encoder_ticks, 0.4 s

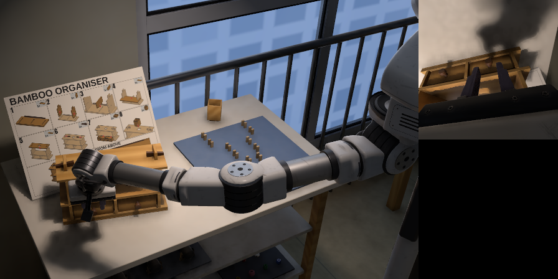R joints -62 86 96 49 69 68 -123, 852 355 82, 33 -26 -91, 63 78 0, 32. Torso joints 622. Base. Camera -19 1070 1081, 47 -67 -58, -80 -60 3
1342,3024,3143,2609,2829,2820,648,32,622,0,0,2048

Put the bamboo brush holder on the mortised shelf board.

1268,3096,3125,2741,2826,2843,635,72,622,0,0,2048
